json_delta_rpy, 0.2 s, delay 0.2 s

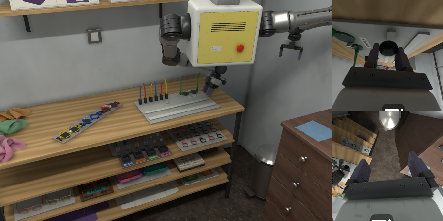R 241 -521 306, 0 0 -100, -57 -82 0, 94. L 308 -46 62, -13 45 -88, -98 -19 5, 41. Base. Camera -1389 459 959, 85 -12 -51, -14 -99 0

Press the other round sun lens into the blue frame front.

{"left": {"position": {"x": -13.0, "y": 52.0, "z": 0.0}, "rotation": {"roll": -1.5, "pitch": -1.9, "yaw": 2.7}, "grip": 0.38}}
